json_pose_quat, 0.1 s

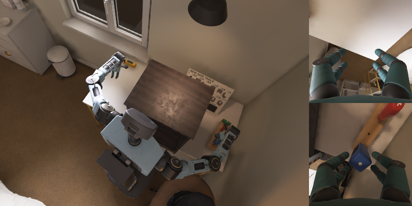R 556 -434 961, 0 0 -100, 62 -79 0, 50, tips 18 -33 131, 19 33 131, -19 33 131, -19 -33 131. L 450 564 991, -17 20 -97, -76 -64 0, 64, tips 19 40 131, 19 -40 131, -19 -40 131, -19 40 131. Base. Camera -126 -163 2448, 36 19 -91, 62 -78 8
{"right": {"position": [0.556, -0.434, 0.961], "rotation": [0.001, -0.945, -0.326, -0.001], "gripper": 0.050, "thumb": [0.018, -0.033, 0.131], "index": [0.019, 0.033, 0.131], "middle": [-0.019, 0.033, 0.131], "ring": [-0.019, -0.033, 0.131]}, "left": {"position": [0.450, 0.564, 0.991], "rotation": [0.055, -0.899, 0.418, 0.119], "gripper": 0.064, "thumb": [0.019, 0.040, 0.131], "index": [0.019, -0.040, 0.131], "middle": [-0.019, -0.040, 0.131], "ring": [-0.019, 0.040, 0.131]}, "base": [0.000, 0.000, 0.000]}

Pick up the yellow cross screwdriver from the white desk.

{"right": {"position": [0.556, -0.434, 0.955], "index": [0.019, 0.033, 0.132]}, "left": {"position": [0.451, 0.564, 0.991], "middle": [-0.019, -0.041, 0.130]}}
